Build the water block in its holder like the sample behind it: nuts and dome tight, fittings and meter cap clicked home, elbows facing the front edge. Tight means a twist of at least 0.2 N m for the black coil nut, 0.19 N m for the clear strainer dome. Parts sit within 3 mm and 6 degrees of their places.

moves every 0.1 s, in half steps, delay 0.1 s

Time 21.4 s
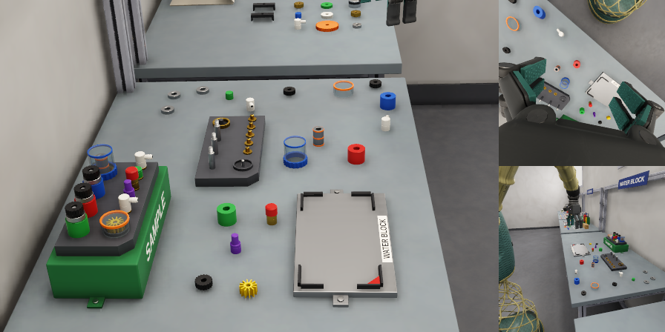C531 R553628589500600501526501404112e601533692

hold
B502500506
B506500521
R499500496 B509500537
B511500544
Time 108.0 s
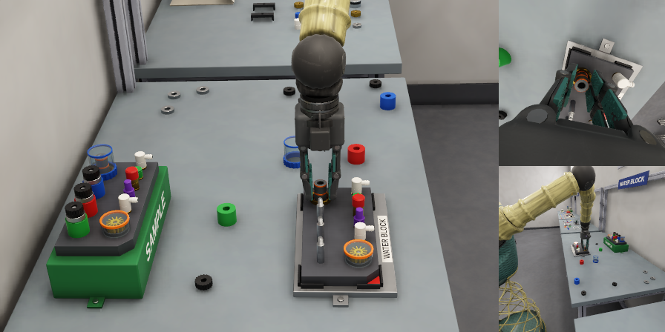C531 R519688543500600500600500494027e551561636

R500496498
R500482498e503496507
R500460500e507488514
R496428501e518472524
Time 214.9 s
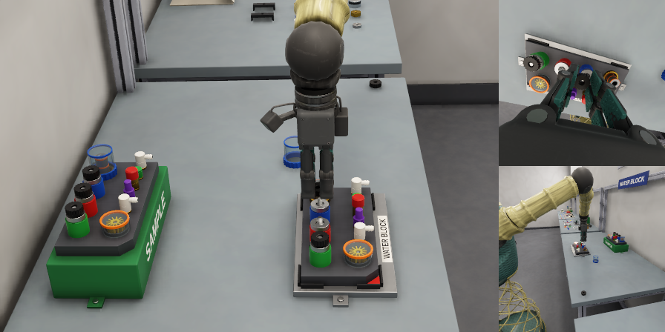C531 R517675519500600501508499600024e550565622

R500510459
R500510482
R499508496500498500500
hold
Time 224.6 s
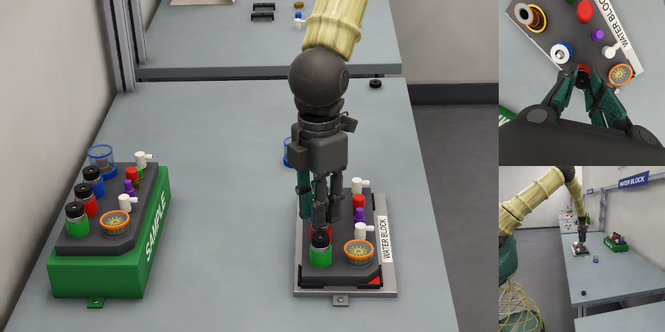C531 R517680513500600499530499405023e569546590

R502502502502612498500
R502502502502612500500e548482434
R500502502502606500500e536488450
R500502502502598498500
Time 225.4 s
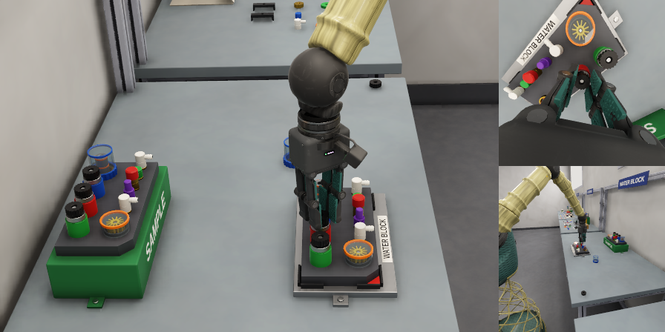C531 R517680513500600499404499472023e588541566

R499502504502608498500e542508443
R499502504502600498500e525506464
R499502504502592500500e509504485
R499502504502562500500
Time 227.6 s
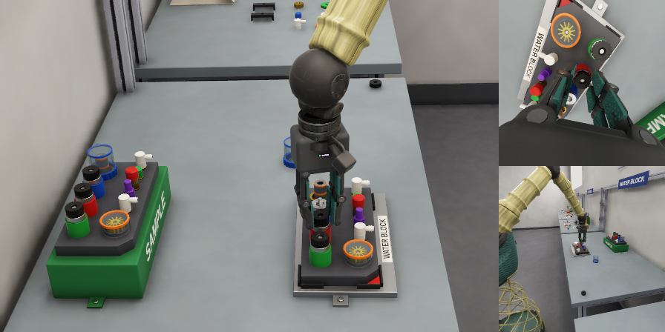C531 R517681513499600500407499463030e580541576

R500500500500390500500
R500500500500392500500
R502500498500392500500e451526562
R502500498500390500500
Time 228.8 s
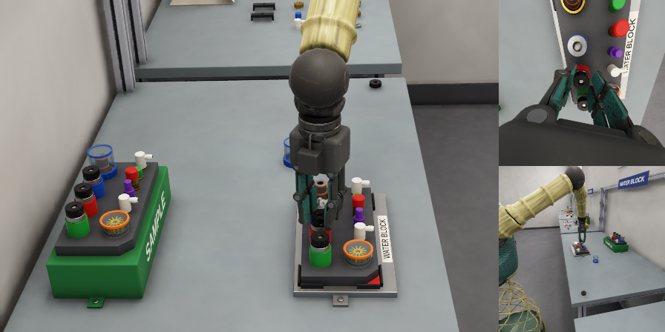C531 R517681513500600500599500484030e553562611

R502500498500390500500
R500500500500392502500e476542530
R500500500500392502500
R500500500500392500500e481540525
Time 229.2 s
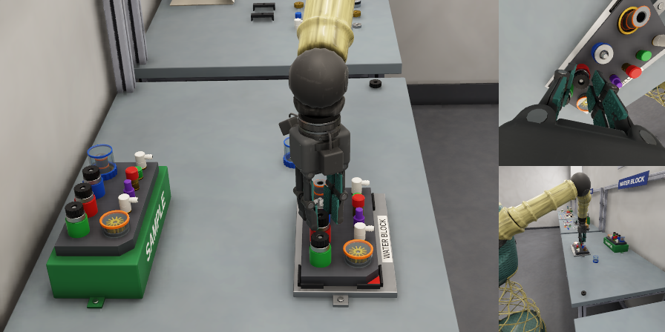C531 R517681513500600500585500553031e547570617

R500500500500394500500
R500502500500396500500e484536521
R500500498500396500500
R502500500500396502500e486532518
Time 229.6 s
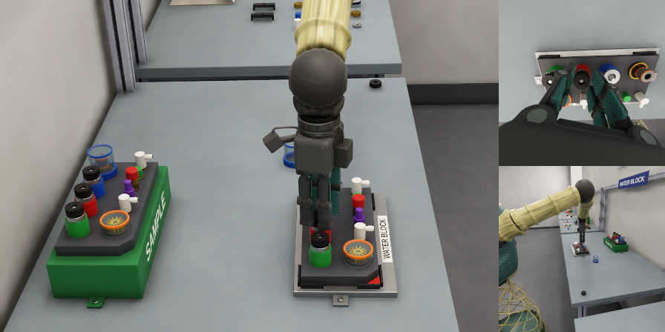C531 R517681513500600501510499599031e544578621

R500498498500398502488
R502500500500458500500e505486493
R500500500500544498500
R502500500500592500500
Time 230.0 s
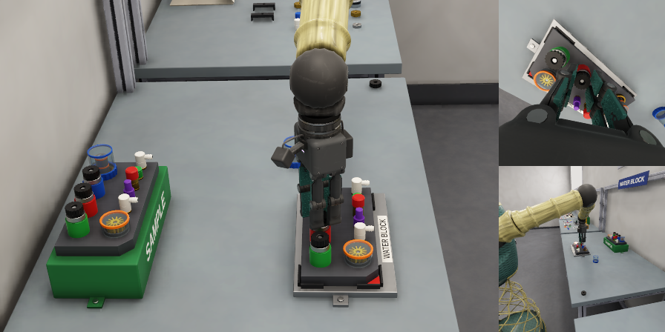C531 R517681513500600500475500597024e544577621

R502500500500604500500
R502500500500608498494
R502500500500610498500e522460474
R502500500502612500500e522464472
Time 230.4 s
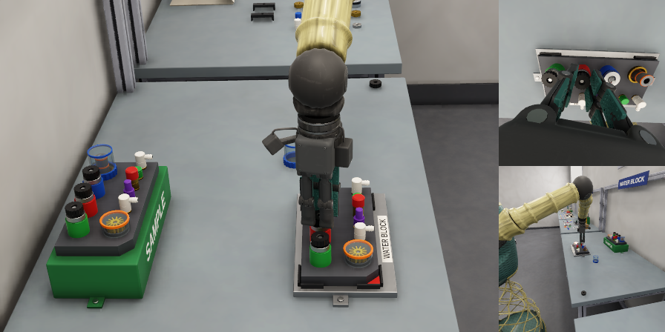C531 R517681513500600500551500586023e549568616

R502500500502612500500
R502500500500610498500
R502500500502610498500e528460463
R502500500502610498500
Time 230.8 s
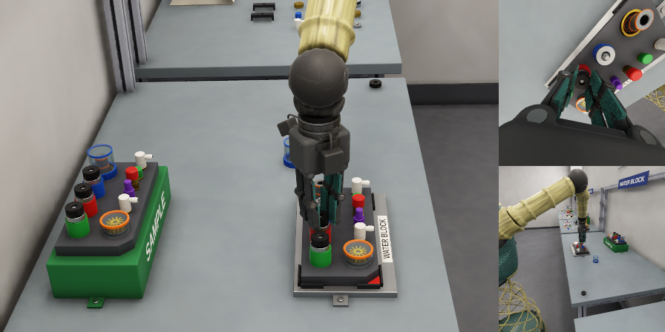C531 R517681513500600499598501519023e554560608

R502500500500612498500
R502500500500612498500e536462454
R502500500502610498500
R502500500502610498500e539468449
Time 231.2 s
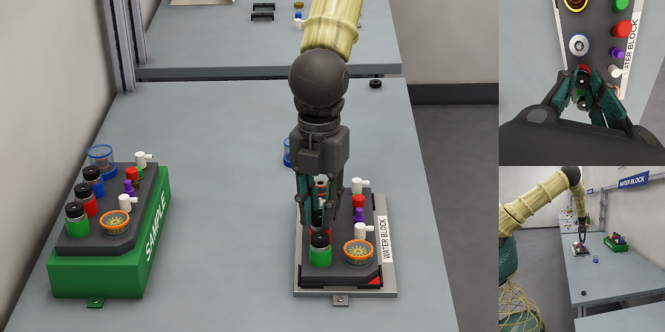C531 R517681513499600499580500440023e562551598

R502500500500610498500
R502500502500610498500
R502500502502612498500
R502500502502612498500e545478438
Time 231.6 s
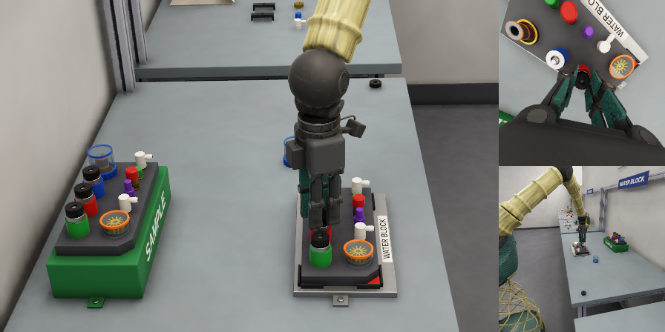C531 R517681513500600499509499400023e572545586

R502500502502610500500
R500500502502606500500e539488447
R500500502502600498500
R500500502502596498500
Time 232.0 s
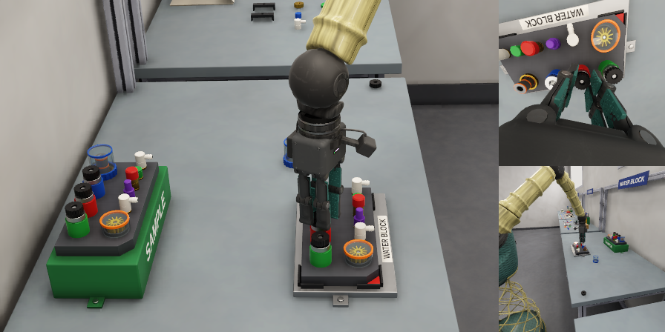C531 R517681513500600499427499432023e580542575

R500500502502600500500e545496440
R500502502504606501500
R499502504502610498500
R499500504502610498500e544508442
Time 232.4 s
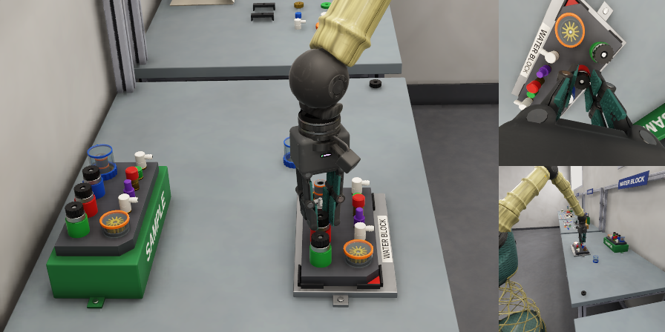C531 R517681513500600499400500493023e590541562

R499500504502602498500e522506470
R499500504502594500500e506504491
R499500504502564500500e498502500
R499500504502528500500
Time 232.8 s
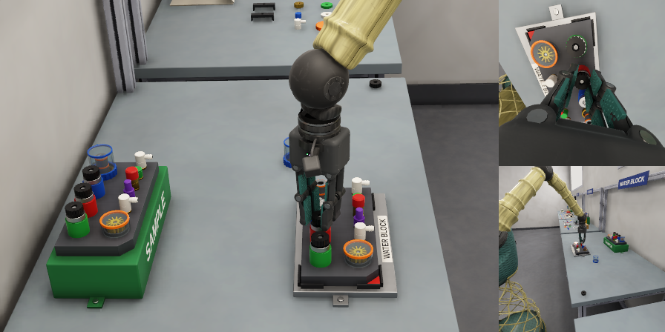C531 R517681513500600499421500562023e593542559

hold
hold
R500500500500500500500
hold
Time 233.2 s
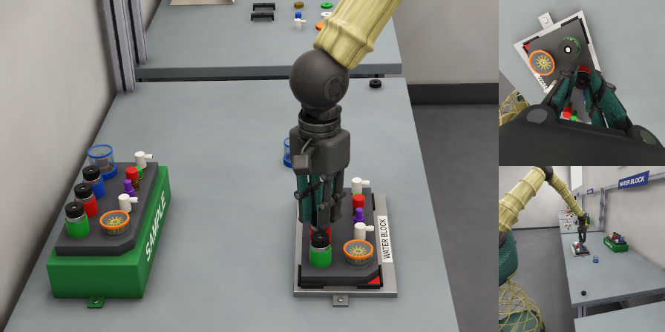C531 R517681513500600499426500567023e593542559

hold
hold
R500500500500500500500
hold
hold
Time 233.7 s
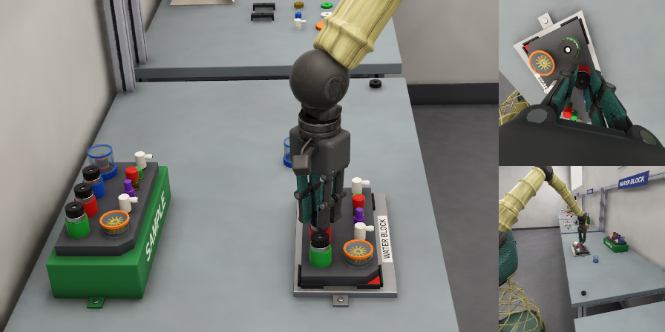C531 R517681513499600499426500568023e593542558

hold
R500500502502450500510
R499500504502402500506
R499500504500388498500e446496569
R500500500498390498500
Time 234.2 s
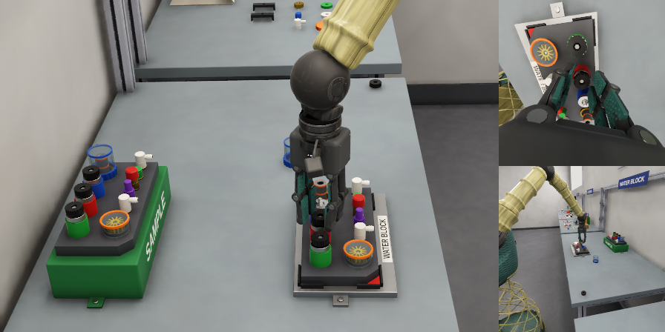C531 R517681513499600501404499527029e586541567

R500500498498390500500
R502500498500390500500e450510566
R502500498500390500500
R500500500500390500500
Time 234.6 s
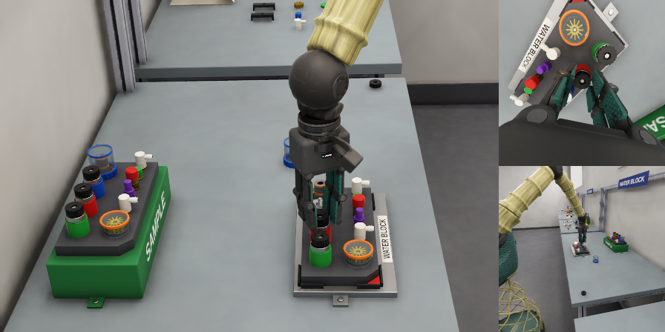C531 R517681513500600500415500447030e575543581

R500498500500390500500e453522564
R502498498498390500500
R500500500498390500500
R500502500500390500500e457532555
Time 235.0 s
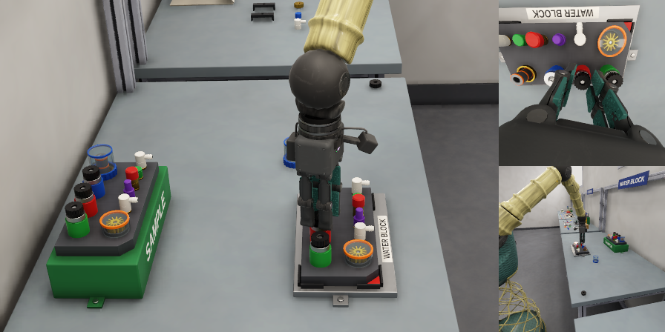C531 R517681513500600500483500401030e565548594

R502500498500390500500
R502500498500390500500e459538551
R500500500500390500500
R500500500500390500500e464542546
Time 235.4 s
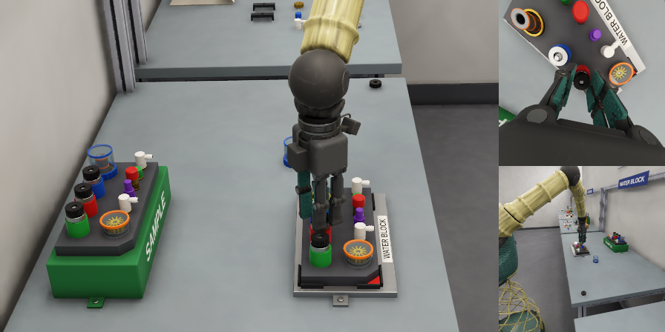C531 R517681513500600500562500421030e557556605

R500500498500390500500
R502500498498390500500
R502500498498390500500e474542538
R500498500500390502500
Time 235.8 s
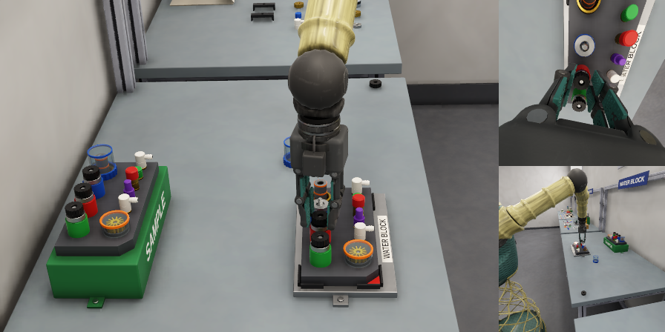C531 R517681513500600500600500493030e550565613

R500500500500390502500e478540530
R500498498500390500500
R502502500500392500500e481540525
R500500500500394500500
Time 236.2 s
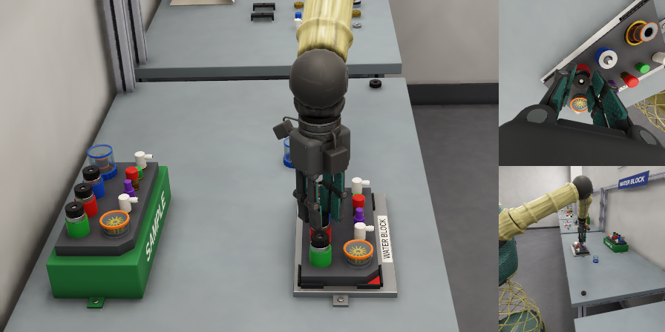C531 R517681513500600500572500569030e546574619

R500500500500394500500e484536519
R500500498498394502500
R500500500498396502500e488530518
R502500500500398500489
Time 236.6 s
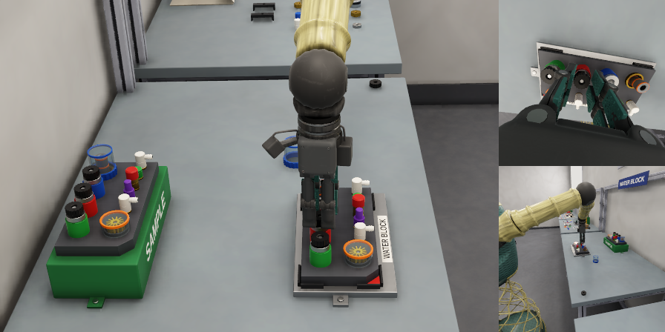C531 R517681513500600500500500600030e543581623

R502500498500458500500e506486491
R500500498500544500500
R502500500502592500500
R502500500502604498500
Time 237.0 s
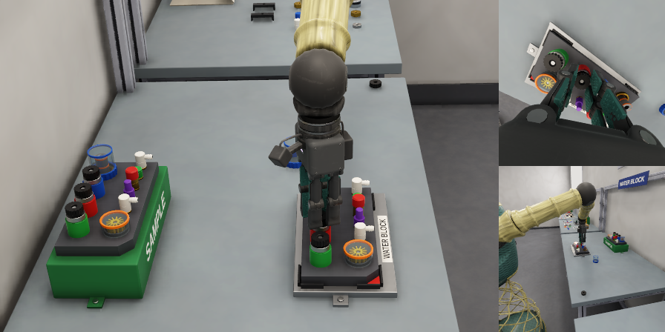C531 R517681513500600500494500600024e545575620

R500500500500608498493e517464477
R502500500502610500504
R502500500502610500500e520462471
R502500500502610498500
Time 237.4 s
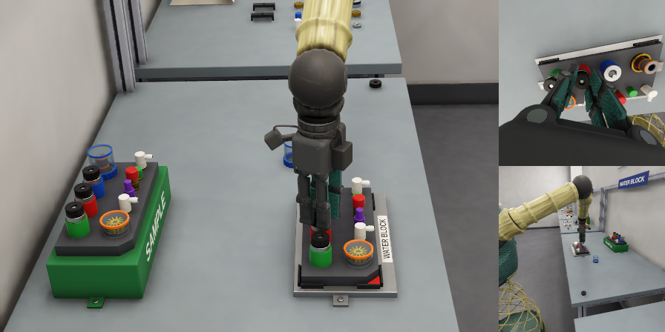C531 R517681513500600500568501573024e549567615

R502500500500610498500
R502500500502610498500e528460463
R502502500502612498500
R502502500502612498500e531462459
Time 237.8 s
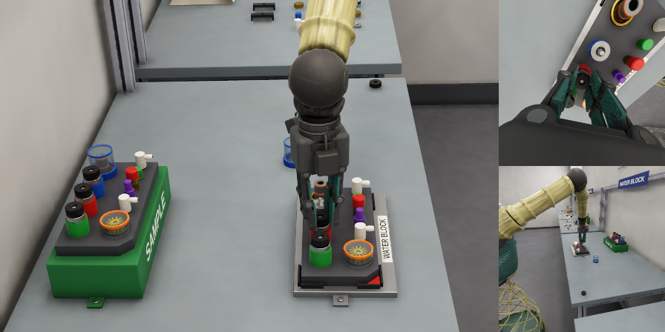C531 R517681513500600500600500498024e555558607

R502502500502610498500
R502502500500610498500
R502502502500610498500e538466451
R502502502502610498500
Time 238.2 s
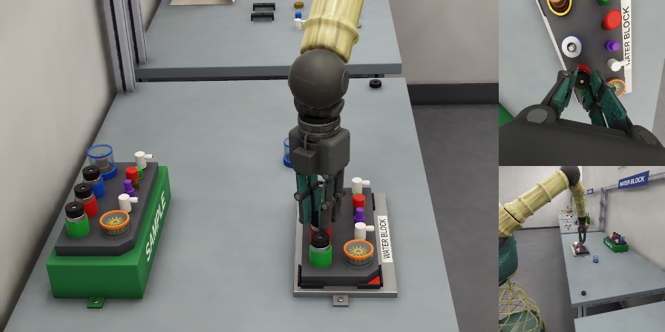C531 R517681513500600499565500424024e563550597

R502502502502612498500e542470443
R502502502502612498500
R502502502502610498500
R502502502502610500500e547482436
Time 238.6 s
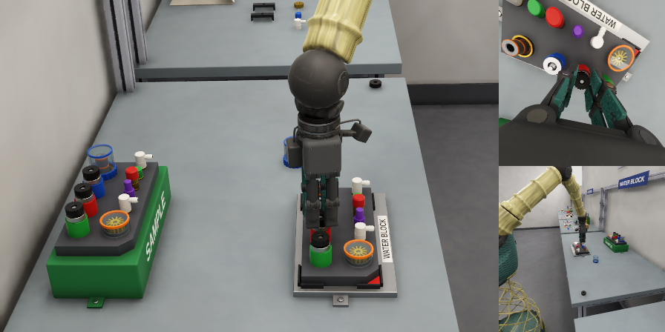C531 R517681513500600499487499401024e573544585

R500502502502606500500e542488445
R500502502502598498500e536492450
R500502502502596498500e537494448
R500502502502602498500
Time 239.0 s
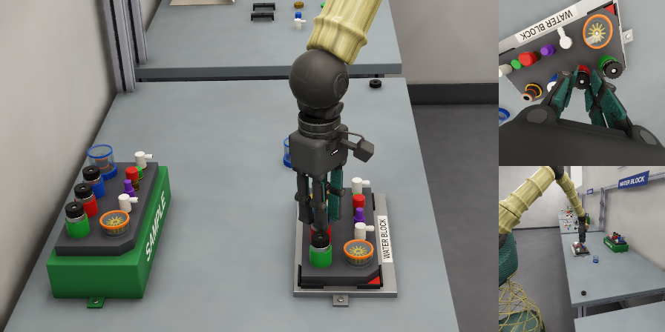C531 R517681513500600499421499438024e581542574

R499502504504608499500
R499502504504610499500e548502432
R499502504502608498500
R499502504502602500500e536508452
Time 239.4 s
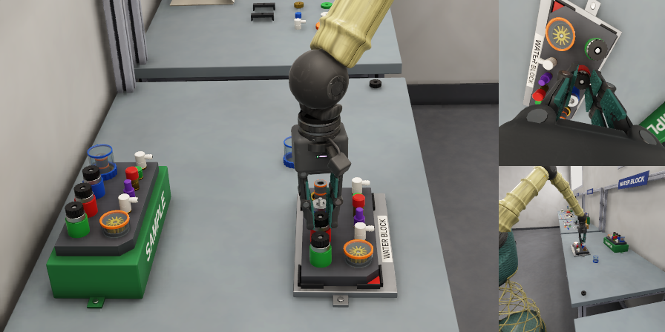C531 R517681513500600499403500524024e591541561

R499502504502594500500e516506479
R499502504502564500500e501502496
R499502504502526500500
hold
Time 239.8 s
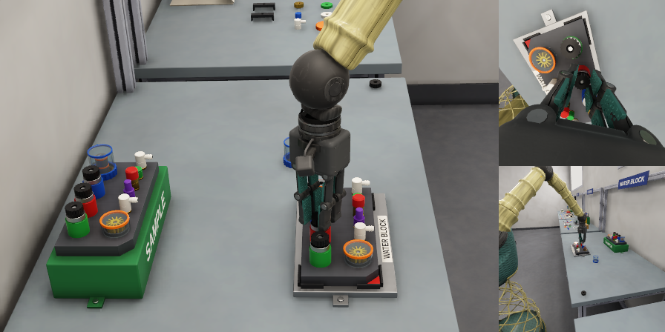C531 R517681513499600499425500566024e593542559

hold
R500500500500500500500
hold
hold
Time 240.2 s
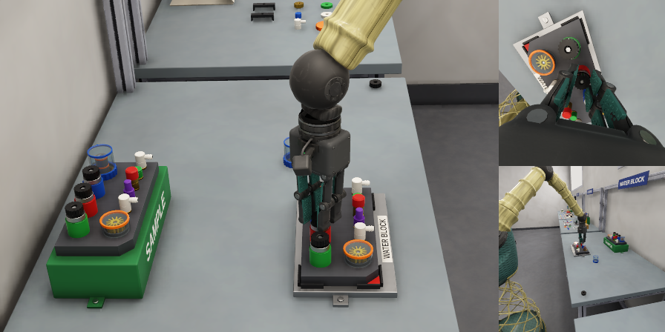C531 R517681513499600499426500567024e593542558

hold
R500500500500500500500
hold
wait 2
R500500502502450498510
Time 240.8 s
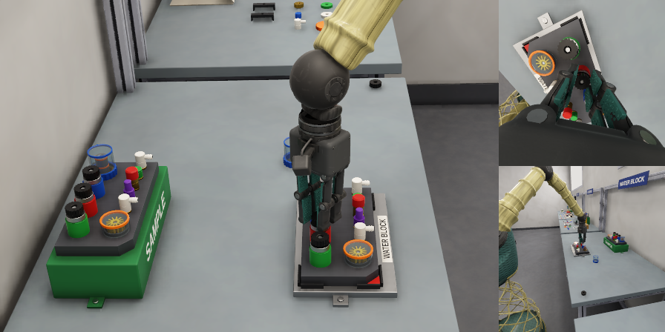C531 R517681513499600499426500567024e593542558

R499502504502404498506
R499502504500390500500e448496565
R502500500498390500500
R502498498500390500500
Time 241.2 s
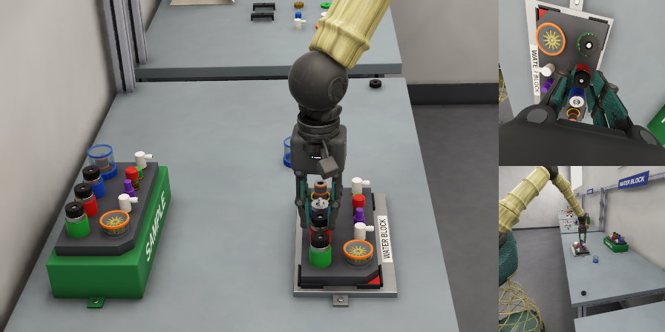C531 R517681513500600500400500497030e583541570

R502500498500390500500e450510566
R500500498500390500500
R500500500498390500500
R502498498498390500500e451522564
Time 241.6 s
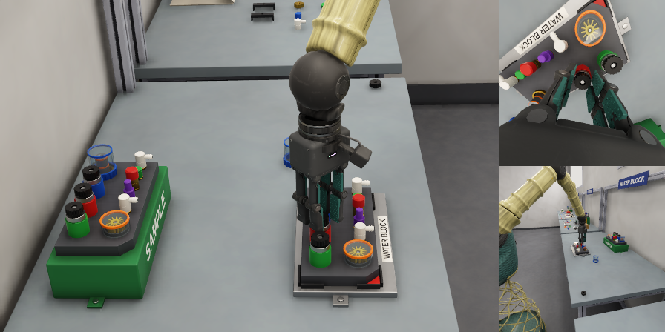C531 R517681513499600500435500424030e573544584

R502500498500392500500
R500500500500392500500e454530558
R500500500500390500500
R500500500500390500500e458536555
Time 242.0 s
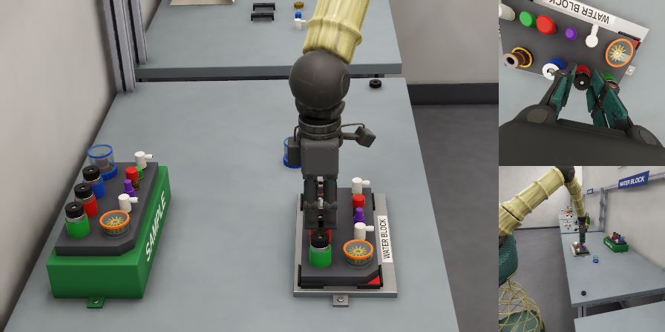C531 R517681513500600500513500401030e563550596

R502500498500390500500
R500500498500392500500e462542549
R500500498500392500500
R500500500498390500500
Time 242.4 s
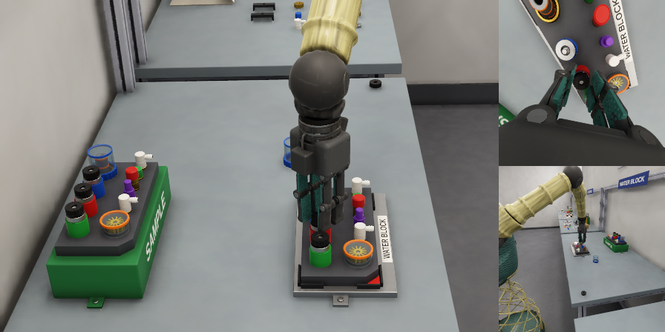C531 R517681513500600500587500451030e555559607

R502500500498390500500e469542541
R502500500500390500500
R500500500500390502500e475540532
R500500498500390502500
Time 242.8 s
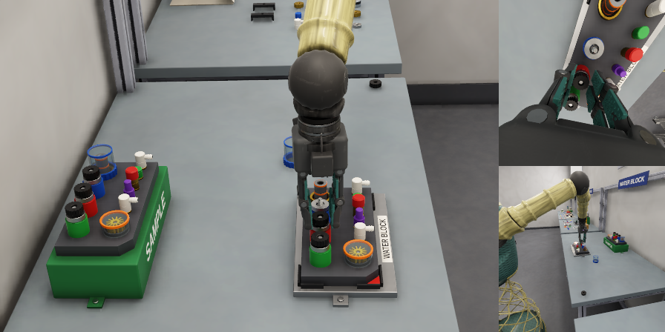C531 R517681513500600500598500522030e549567615

R500500498500392500500e480540527
R502500498500392500500
R500500500500394500500e483536523
R500498500500396500500
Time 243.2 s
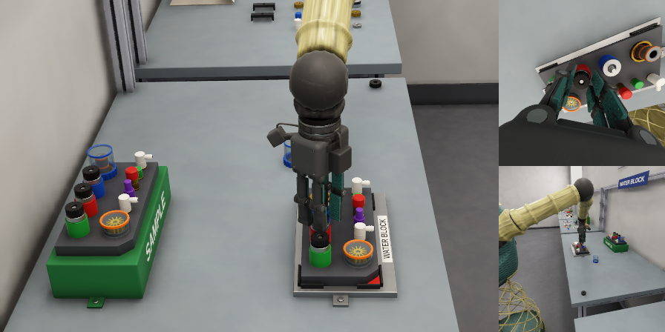C531 R517681513500600501551500586030e545575620

R500500500500396500500e486532520
R500500500498396500500
R502500500498398500489e489530516
R502500498500458502500
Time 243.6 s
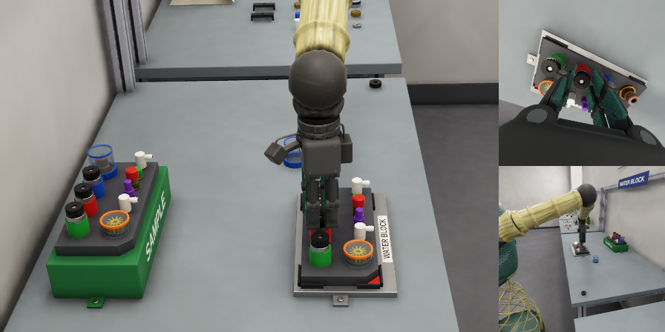C531 R517681513500600500475500597028e542582624

R500500500500544500500e503492495
R502500500500594498500
R502500500500608500500e511470484
R502500500502608500494
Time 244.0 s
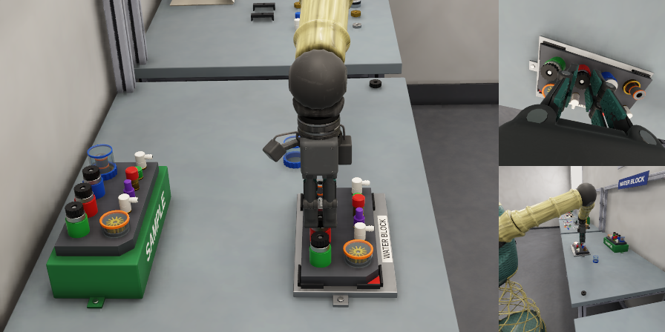C531 R517681513500600500527500596024e544578622

R502500500500608498500
R502500500500608498500e516466479
R502502500502608498500
R502502500502608498500e518466473
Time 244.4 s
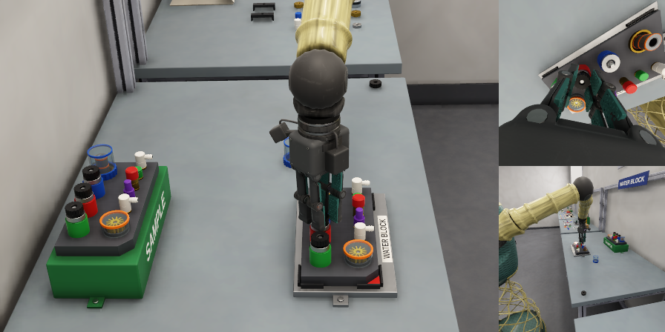C531 R517681513500600499589501546023e548570617

R502502500502610498500
R502502500502610498500e523462466
R502502500502612498500
R502502500500612498500e528462461
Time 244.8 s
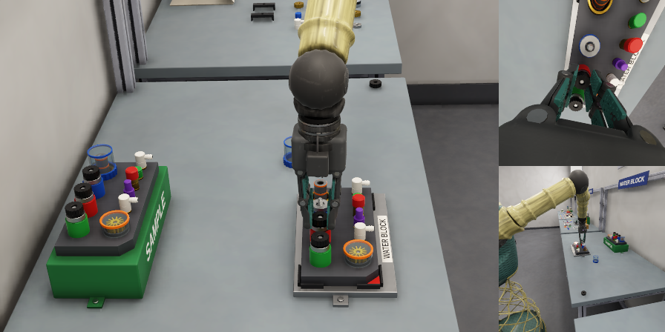C531 R517681513499600500594500465023e553562610

R502502500500612498500
R502502500500612498500e533462456
R502502500502612498500
R502502500502612498500e537464448
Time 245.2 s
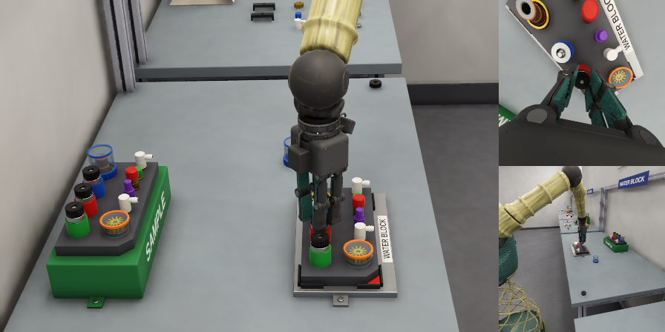C531 R517681513500600499536499407023e560553601

R502502500502612498500
R502502502502612498500
R502502502502614500500e547472440
R502502502502614500500
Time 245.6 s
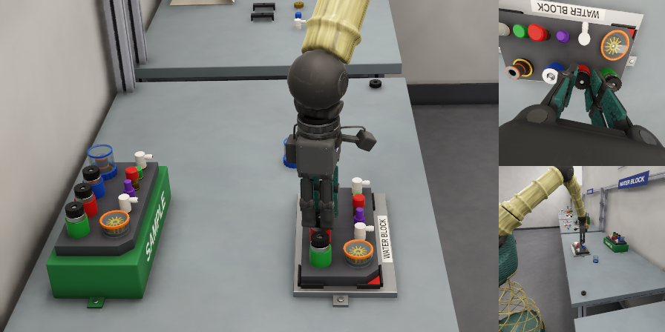C531 R517681513500600500455499411024e569546589

R502502502502616500500
R502502502502616498500e550482432
R502502502502616498500
R499502504502610500500e547490436
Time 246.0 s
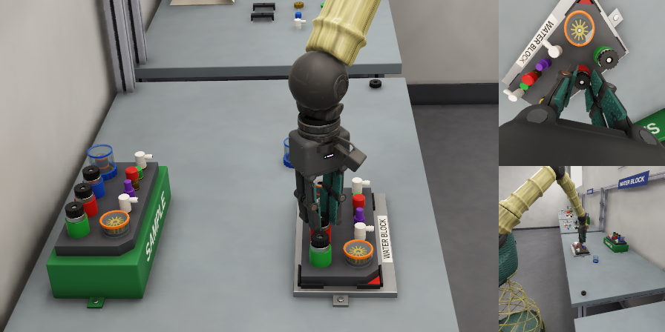C531 R517681513500600500403500475024e579542575

R499500504502594500500
R499500504502576500500
R499500504502558500500
R499500504502538500500
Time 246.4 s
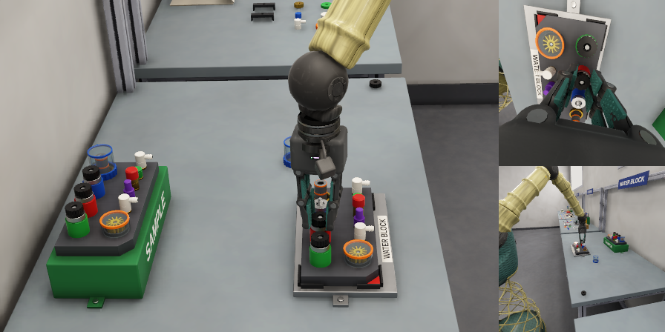C531 R517682513500600500406500535024e587542566

R499500504500520500500
hold
hold
R500500500500500500500
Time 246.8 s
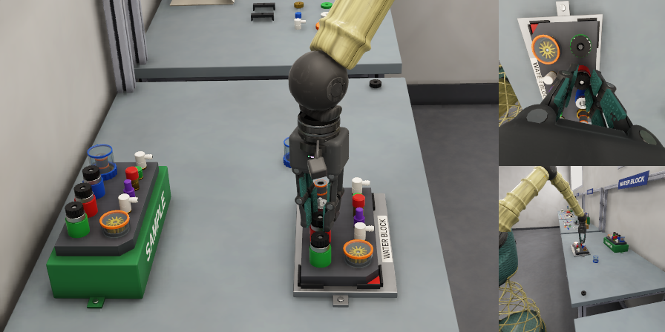C531 R517682513500600499408500539024e588542565

hold
hold
hold
R500500500
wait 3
R500500500500500500510
R500500500500500500507
hold
hold
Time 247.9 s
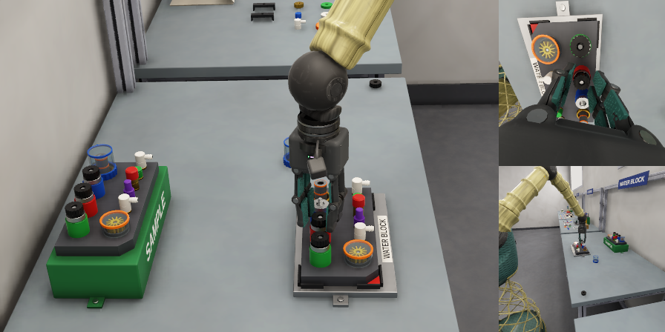C531 R517682513500600499408500539031e588542565

R500496500
R500480502502502500500
R501462504502500500500
R507458518500486500500
